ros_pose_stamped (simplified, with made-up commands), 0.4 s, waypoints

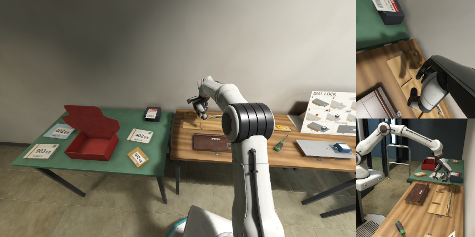R 716 266 94, -13 -36 -92, 75 58 -33, 18, tips 24 39 154, 24 95 157, 9 62 105, -14 57 94, -30 56 85. Base. Camera 20 186 741, 67 25 -69, 35 -94 0
pose: {position: {x: 0.7164, y: 0.2660, z: 0.0942}, orientation: {x: 0.418, y: 0.888, z: -0.193, w: 0.018}}
gripper: {position: 0.0184}
thumb: {thumb_x: 0.0241, thumb_y: 0.0388, thumb_z: 0.1543}
index: {index_x: 0.0240, index_y: 0.0948, index_z: 0.1566}
middle: {middle_x: 0.0092, middle_y: 0.0623, middle_z: 0.1051}
ring: {ring_x: -0.0138, ring_y: 0.0566, ring_z: 0.0936}
little: {little_x: -0.0305, little_y: 0.0559, little_z: 0.0849}
base: {forward: 0.0000, left: 0.0000, turn_left: 0.000}

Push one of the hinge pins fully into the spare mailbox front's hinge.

pose: {position: {x: 0.7552, y: 0.3338, z: 0.0942}, orientation: {x: 0.404, y: 0.844, z: -0.262, w: 0.237}}
gripper: {position: 0.0174}
thumb: {thumb_x: 0.0242, thumb_y: 0.0389, thumb_z: 0.1543}
index: {index_x: 0.0236, index_y: 0.0953, index_z: 0.1558}
middle: {middle_x: 0.0092, middle_y: 0.0618, middle_z: 0.1045}
ring: {ring_x: -0.0138, ring_y: 0.0565, ring_z: 0.0941}
little: {little_x: -0.0299, little_y: 0.0558, little_z: 0.0841}
base: {forward: 0.0002, left: -0.0004, turn_left: 0.000}
